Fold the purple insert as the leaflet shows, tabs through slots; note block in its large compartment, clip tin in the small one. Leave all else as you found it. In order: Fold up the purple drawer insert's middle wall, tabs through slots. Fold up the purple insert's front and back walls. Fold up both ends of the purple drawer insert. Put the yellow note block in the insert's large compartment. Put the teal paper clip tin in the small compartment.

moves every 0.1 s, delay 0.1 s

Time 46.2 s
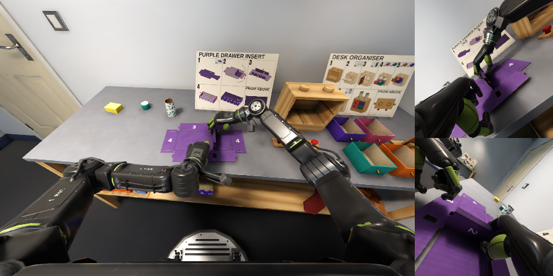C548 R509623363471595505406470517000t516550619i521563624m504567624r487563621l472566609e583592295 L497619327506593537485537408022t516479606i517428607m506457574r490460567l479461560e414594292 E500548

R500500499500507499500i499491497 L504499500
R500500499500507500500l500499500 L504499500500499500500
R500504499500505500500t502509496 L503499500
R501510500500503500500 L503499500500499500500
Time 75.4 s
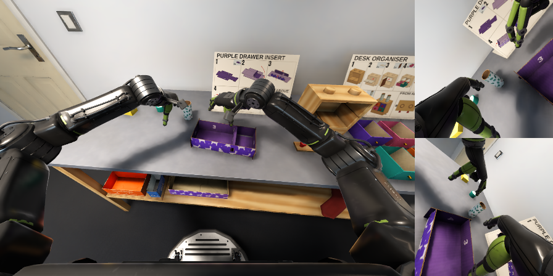C548 R514595363500596529430480568096t515488623i524605624m506606625r490540566l479539560e589579296 L459595368483597517473512405096t515512623i524394624m506394625r490460566l479461560e393563295 E500548

B514562500
B514561500
B514558499
B513553499
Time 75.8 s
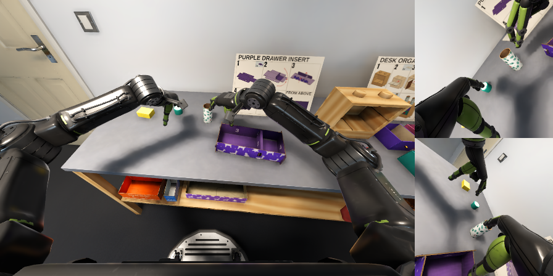C548 R514595363500596529430480568096t515488623i524605624m506606625r490540566l479539560e590579296 L460595368484597517473512405096t515512623i524394624m506394625r490460566l479461560e394563295 E500548

B511545500
B509538500
B506529500
B504519500
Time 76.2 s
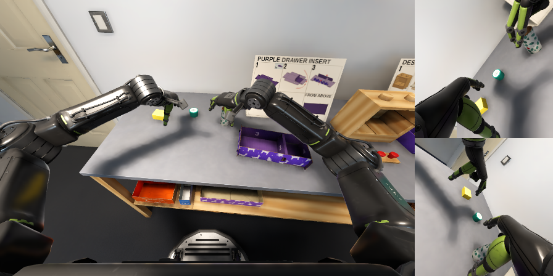C548 R514595363500596529430480568096t515488623i524605624m506606625r490540566l479539560e593579295 L460595368484597517473512405096t515512623i524394624m506394625r490460566l479461560e397563294 E500548

B502509500
hold
hold
hold
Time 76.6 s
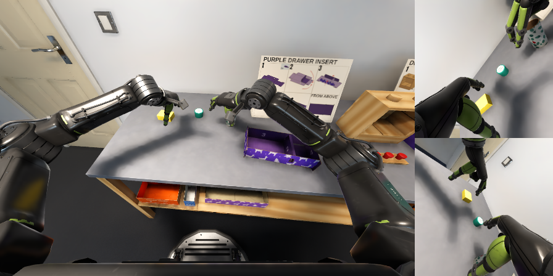C548 R514595363500596529430480568096t515488623i524605624m506606625r490540566l479539560e594579295 L460595368484597517472512405096t515512623i524394624m506394625r490460566l479461560e398563294 E500548

hold
hold
hold
hold
